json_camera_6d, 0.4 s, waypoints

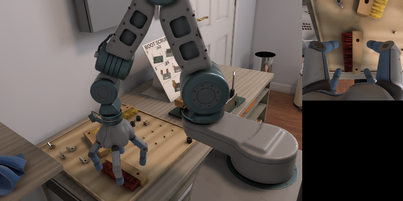R -94 194 768, 8 88 47, 99 -11 3, 113, tips 0 -65 157, 66 0 158, 0 66 158, -66 0 157. Base. Camera 584, -8 -88 -47
{"arm": {"position": [-0.094, 0.194, 0.768], "rotation": [-0.077, -0.469, 0.880, 0.993, -0.110, 0.028], "gripper": 0.113, "thumb": [0.000, -0.065, 0.157], "index": [0.066, 0.000, 0.158], "middle": [0.000, 0.066, 0.158], "ring": [-0.066, 0.000, 0.157]}, "base": [0.000, 0.000, 0.000]}

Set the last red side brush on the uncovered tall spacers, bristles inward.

{"arm": {"position": [-0.091, 0.216, 0.778], "rotation": [-0.077, -0.464, 0.883, 0.994, -0.106, 0.031], "gripper": 0.113, "thumb": [0.000, -0.066, 0.157], "index": [0.065, 0.000, 0.158], "middle": [0.000, 0.066, 0.157], "ring": [-0.066, 0.000, 0.157]}, "base": [0.000, 0.000, 0.000]}
